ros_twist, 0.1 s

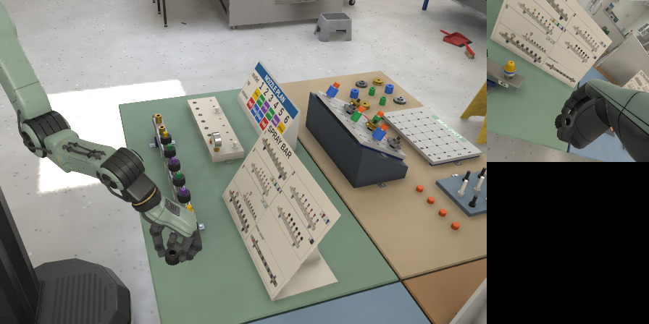R 476 -473 158, -17 -10 -98, 98 -16 -15, 28, tips 20 31 149, 31 78 150, 8 79 150, -13 52 68. Base. Camera 455 -1191 977, 20 77 -61, 97 -23 3

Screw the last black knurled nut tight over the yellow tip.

twist: {linear: {x: 0.013, y: 0.046, z: 0.009}, angular: {x: 0.00, y: 0.00, z: 0.26}}
gripper: {position: 0.013}
thumb: {thumb_x: 0.000, thumb_y: 0.000, thumb_z: 0.000}
index: {index_x: 0.000, index_y: 0.000, index_z: 0.000}
middle: {middle_x: 0.000, middle_y: 0.000, middle_z: 0.000}
ring: {ring_x: 0.000, ring_y: 0.000, ring_z: 0.000}
cmd_vel: {linear: {x: 0.000, y: 0.000}, angular: {z: 0.00}}
